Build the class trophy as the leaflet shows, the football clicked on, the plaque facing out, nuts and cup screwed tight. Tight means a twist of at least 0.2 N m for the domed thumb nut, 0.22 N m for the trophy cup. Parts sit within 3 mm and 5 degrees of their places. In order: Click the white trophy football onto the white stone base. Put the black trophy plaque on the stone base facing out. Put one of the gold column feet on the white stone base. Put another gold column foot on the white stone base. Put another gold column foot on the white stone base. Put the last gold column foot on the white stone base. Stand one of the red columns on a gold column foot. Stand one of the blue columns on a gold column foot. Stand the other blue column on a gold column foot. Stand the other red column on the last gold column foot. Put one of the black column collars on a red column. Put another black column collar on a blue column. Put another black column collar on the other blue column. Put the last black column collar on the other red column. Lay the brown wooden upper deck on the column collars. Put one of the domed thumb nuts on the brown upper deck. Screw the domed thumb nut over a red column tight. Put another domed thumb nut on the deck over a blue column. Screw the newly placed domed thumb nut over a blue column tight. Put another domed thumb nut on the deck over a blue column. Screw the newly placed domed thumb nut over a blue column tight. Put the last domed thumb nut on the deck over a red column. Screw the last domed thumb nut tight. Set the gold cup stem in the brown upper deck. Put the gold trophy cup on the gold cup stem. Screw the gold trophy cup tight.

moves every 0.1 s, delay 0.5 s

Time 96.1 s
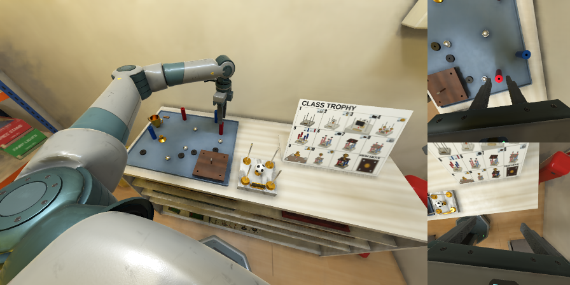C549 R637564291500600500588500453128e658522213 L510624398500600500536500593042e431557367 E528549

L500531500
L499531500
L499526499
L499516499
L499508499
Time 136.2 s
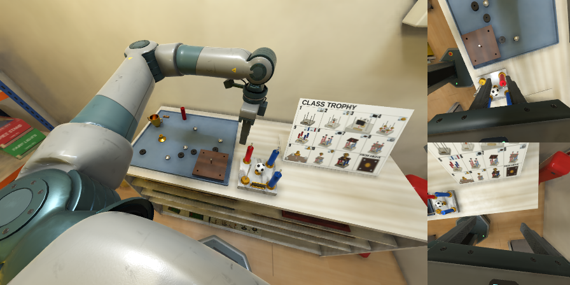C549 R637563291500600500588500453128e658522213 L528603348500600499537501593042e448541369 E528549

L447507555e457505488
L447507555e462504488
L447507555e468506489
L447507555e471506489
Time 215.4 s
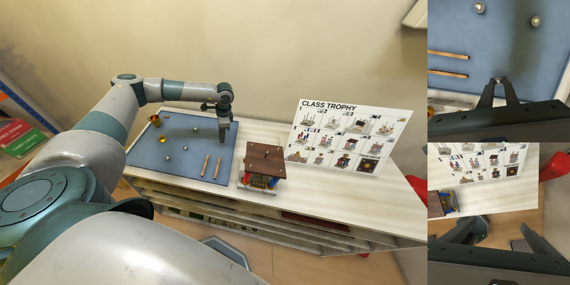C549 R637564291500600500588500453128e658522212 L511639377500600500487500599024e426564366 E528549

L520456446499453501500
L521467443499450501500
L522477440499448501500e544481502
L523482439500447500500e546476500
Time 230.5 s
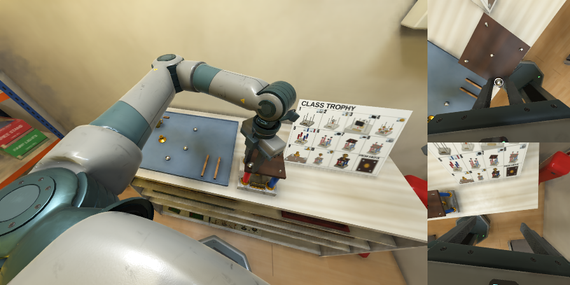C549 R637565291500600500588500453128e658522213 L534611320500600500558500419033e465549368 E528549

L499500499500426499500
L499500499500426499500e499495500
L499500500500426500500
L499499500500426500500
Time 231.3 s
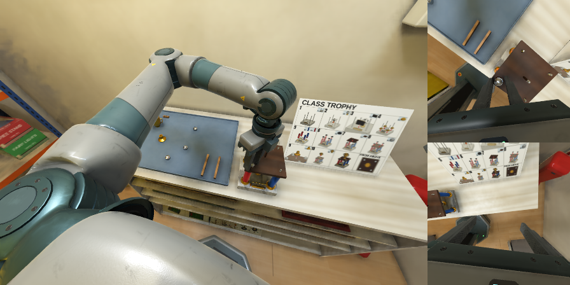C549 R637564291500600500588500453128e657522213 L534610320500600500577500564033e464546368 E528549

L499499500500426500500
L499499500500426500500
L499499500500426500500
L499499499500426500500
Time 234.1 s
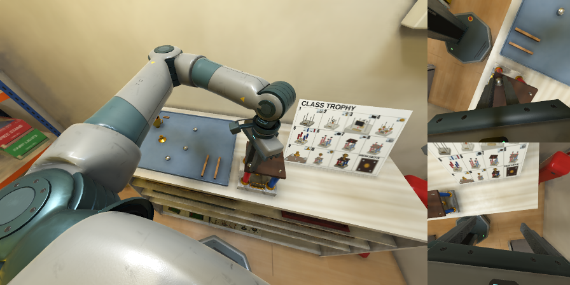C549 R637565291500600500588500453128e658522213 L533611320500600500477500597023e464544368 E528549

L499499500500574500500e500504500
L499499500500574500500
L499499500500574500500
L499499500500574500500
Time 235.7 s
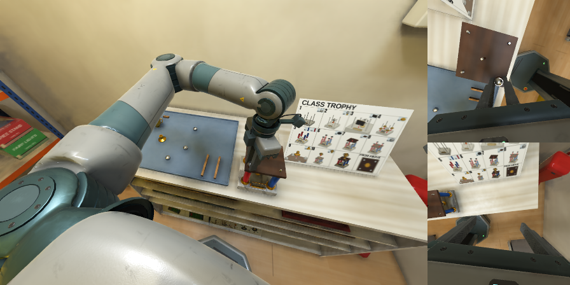C549 R637564291500600500588500453128e658522213 L533611320500600500498500400023e464549368 E528549

hold
hold
L499499500500478500515
L499499500500455500511
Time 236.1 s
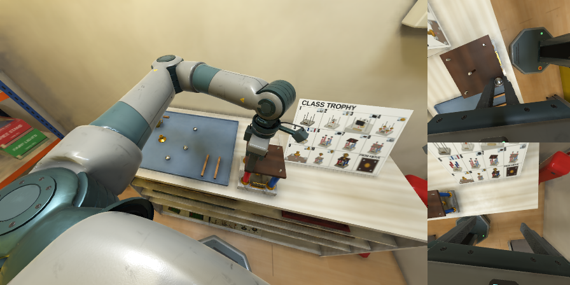C549 R637564291500600500588500453128e658522213 L533611320500600500457500410023e464550368 E528549

L499499500500436500500
L499499499501429500500e499495501
L499499499501427500500
L499499499500427500500
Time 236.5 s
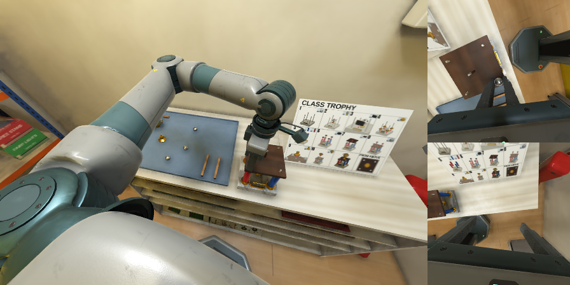C549 R637564291500600500588500453128e658522213 L533611320500600500456500410023e464550368 E528549

L498499499500426499500
L498499500500426499500e498497500
L498499500500426500500
L499499500500426500500
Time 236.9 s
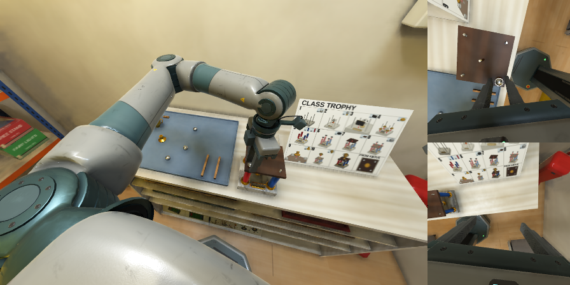C549 R637564291500600500588500453128e658522213 L534611320500600500521500402034e464550368 E528549

L499499499500426500500e498495501
L499499499500426499500
L499499499500426499500
L498499499500426499500
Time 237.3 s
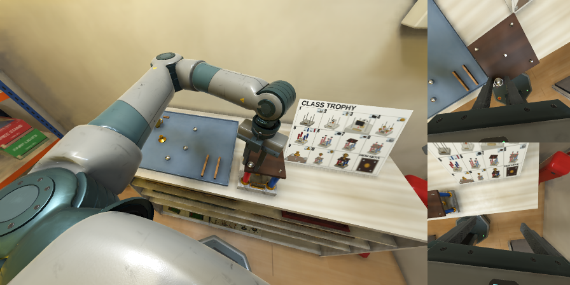C549 R637564291500600500588500453128e658522213 L533611320500600500586500448034e464549368 E528549

L498500500500426500500e499494500
L498500500500426500500
L499499500500426500500
L499499499500426499500
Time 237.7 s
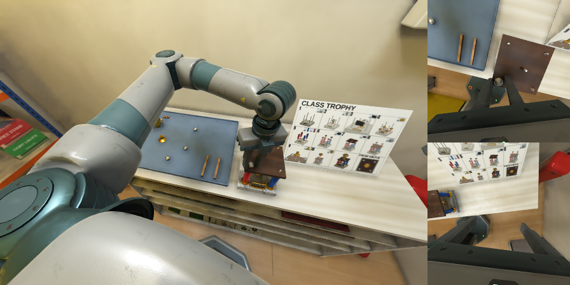C549 R637564291500600500588500453128e658522213 L534611320500600500596500528034e464547368 E528549

L499499499500426499500
L499499499500426499500e499496500
L499499500500426500500
L499499500500426500500
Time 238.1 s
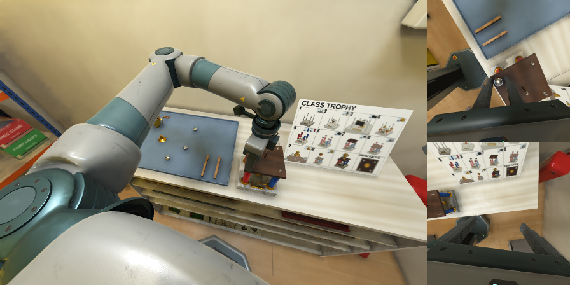C549 R637564291500600500588500453128e658522213 L533611320500600500545500589034e464545368 E528549

L499500500500426500500e499494500
L498499499500426500500
L498499499500426500500
L498499499500426500500
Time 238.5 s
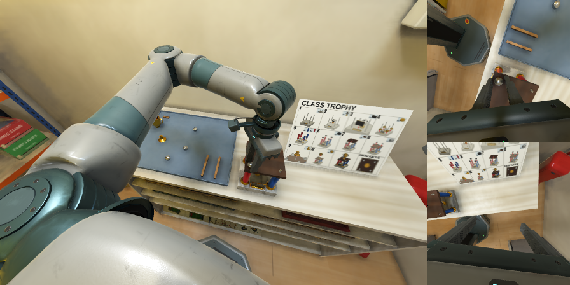C549 R637564291500600500588500453128e658522213 L534611320500600500465500594034e464544368 E528549

L499499500500426500500
L499499500500429500500
L499499500500448500500
hold
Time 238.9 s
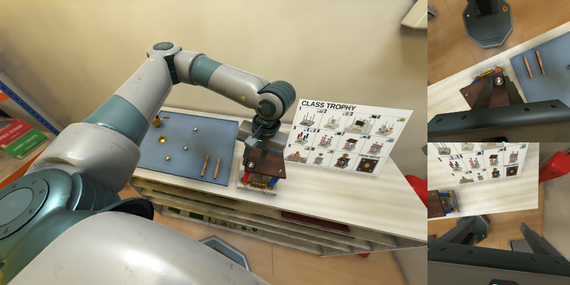C549 R637564291500600500588500453128e658522213 L533611320500600500408500538034e464542368 E528549

hold
L499500499500500500465e500497500
L499500499500522500500
L499499499500545500500
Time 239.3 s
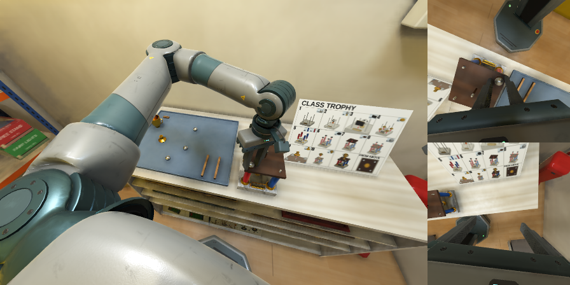C549 R637564291500600500588500453128e658522213 L534611320500600500408500460034e464540368 E528549

L499499500500562499500
L499499500500570499500
L499499500500573499500e498507501
L499499500500574499500
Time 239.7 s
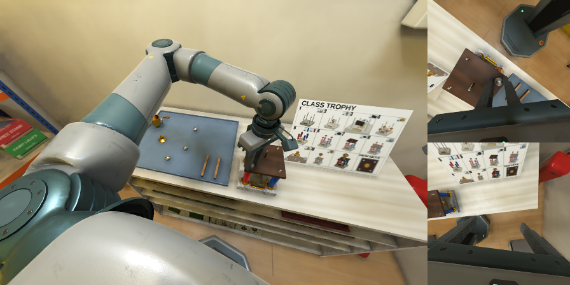C549 R637564291500600500588500453128e658522213 L533611320500600500415500447024e464540368 E528549

L499499500500574499500
L499499500500574499500
L499499500500574499500e499504500
L499499500500574499500
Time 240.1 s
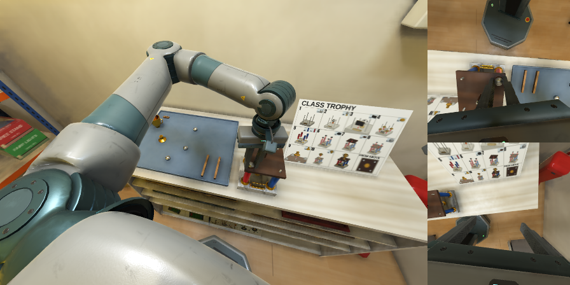C549 R637564291500600500588500453128e658522213 L533611320500600500401500510023e464541368 E528549

L499499500500574499500
L499500500500574500500
L499500500500574500500
L499500500500574500500e501506500
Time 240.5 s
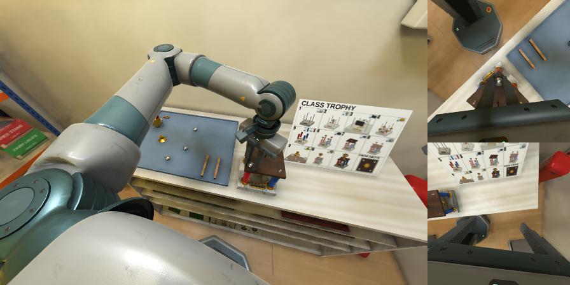C549 R637564291500600500588500453128e658522213 L533611320500600500440500580023e464543368 E528549

L499500500500574500500
L499500500500574500500
L499500500500574500500
L499500500500574500500e500504500
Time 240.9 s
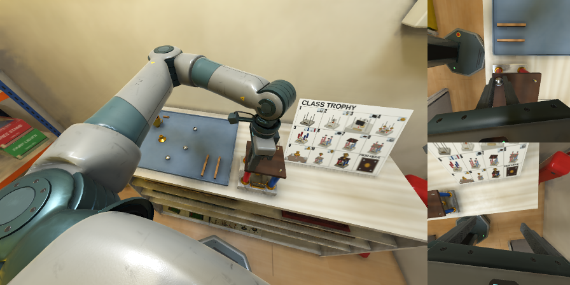C549 R637564291500600500588500453128e658522213 L533611320500600500527500596023e464545368 E528549

L499500500500574500500
L499500500500574500500
L499500500500574500500
L499500500500574500500
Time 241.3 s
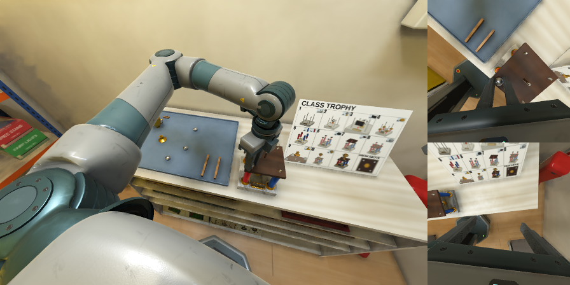C549 R637564291500600500588500453128e658522213 L534611320500600500584500554023e464546368 E528549

L499500500500574500500e500504500
L499500500500574500500
L499500500500574500500
L499500500501574500500
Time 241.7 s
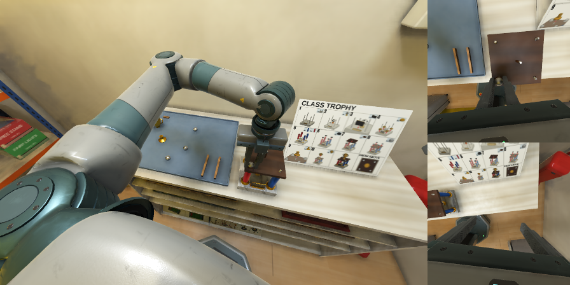C549 R637564291500600500588500453128e658522213 L533611320500600500597500476023e464547368 E528549

L499500500501575500500e501503500
L499500500500571500500
L499500500500552500500
hold
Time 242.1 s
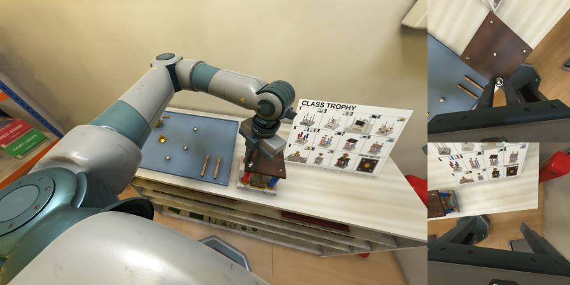C549 R637564291500600500588500453128e658522213 L533611320500600500548500412023e464549368 E528549

hold
hold
hold
hold
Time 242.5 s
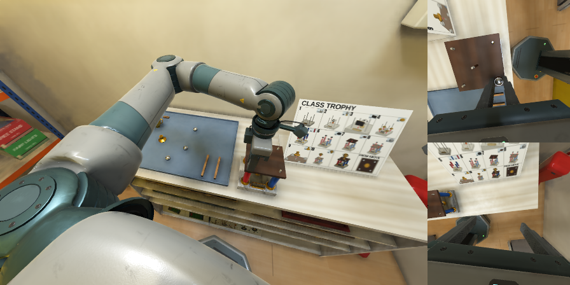C549 R637564291500600500588500453128e658522213 L533611320500600500470500405023e464550368 E528549

L499500500500477500514
L499500500500453500510
L499500500500433500500
L499499499500426500500e500496500
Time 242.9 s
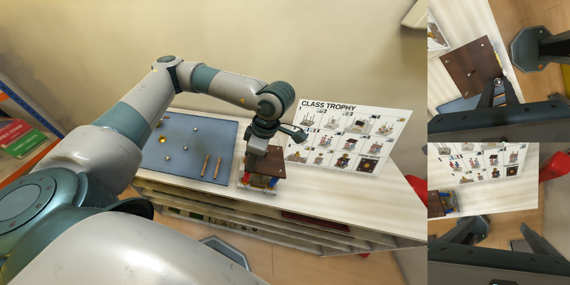C549 R637564291500600500588500453128e658522213 L533611320500600500455500411023e464550368 E528549

L499499499500424500500
L499499499500423500500
Re499500502 L499499499500423500500e499495500
L499499500500423500500
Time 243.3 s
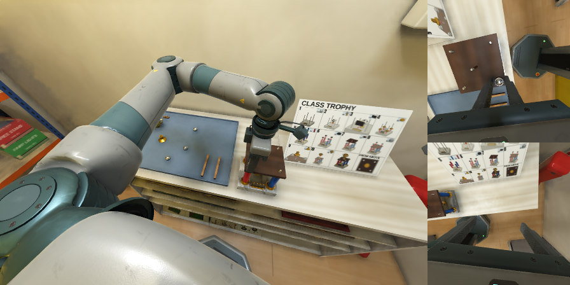C549 R637564291500600500588500453128e658522213 L533611320500600500482500402033e464550368 E528549

L498499500500423500500
L498499499500423500500
L498499499500423500500
L499499499500423500500e500496500
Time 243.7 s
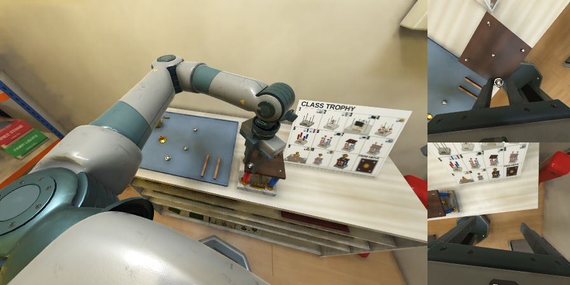C549 R637565291500600500588500453128e658522213 L534612320500600500562500421033e464550368 E528549

L499499499500423499500
L499499499500423499500
L498500500500423500500e498495500
L498499500500423500500
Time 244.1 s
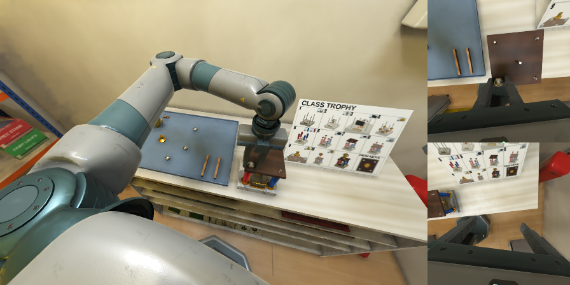C549 R637564291500600500588500453128e657521213 L533611320500600500600500495033e464548368 E528549

L499499500500422500500
L499499499500422500500
L499499499500423500500
L499499499500423500500e499493500
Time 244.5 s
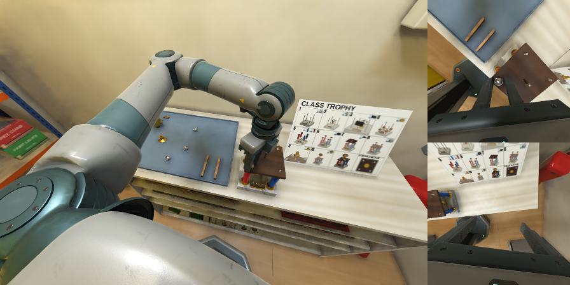C549 R637565291500600500588500453128e657522213 L534612319500600500569500572033e464547368 E528549

L499499500500423500500
L498499500501427500500
L498499500500447500500
L499500499500469500500
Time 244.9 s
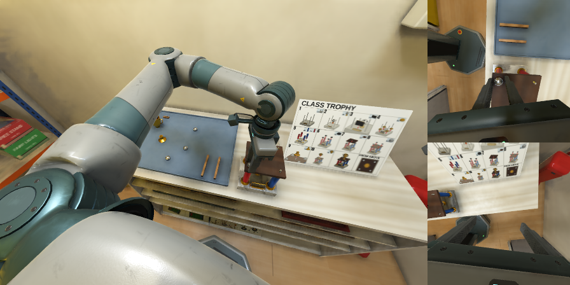C549 R637564291500600500588500453128e657521213 L534611320500600500491500600033e464545368 E528549

hold
L499500500500499500466
L499499500501521500500
L499499499500543499500
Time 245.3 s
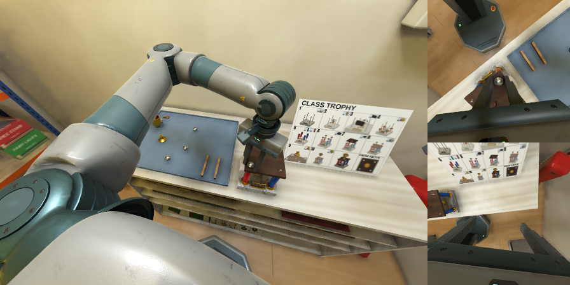C549 R637564291500600500588500453128e657521213 L533611320500600500420500560033e464542368 E528549

L499499499500560499500
L499499499500567500500e499503501
L499499500500569500500
L499499500500570500500
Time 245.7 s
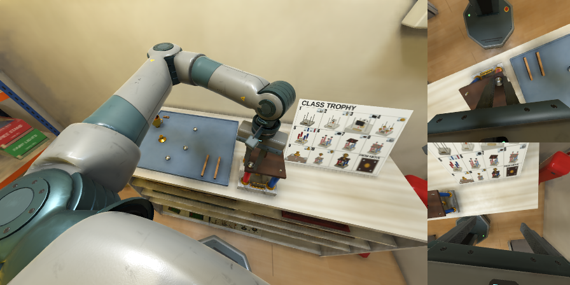C549 R637564291500600500588500453128e657521213 L534611320500600500412500547024e464542368 E528549

L499499500500570500500
L498499500500570500500
L498499500500570500500e500505500
L499499500500570500500
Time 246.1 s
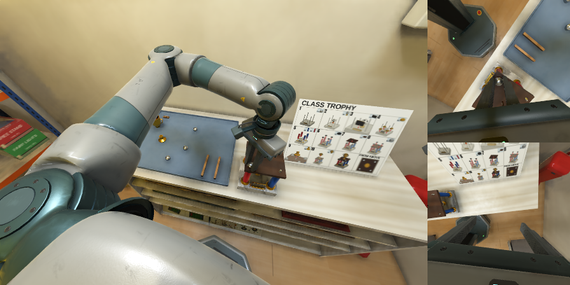C549 R637564291500600500588500453128e657521213 L534611320500600500456500590023e464543368 E528549

L499499500500570500500
L499499500500569500500
L499499501500560500500e499502500
L499499501500550500500
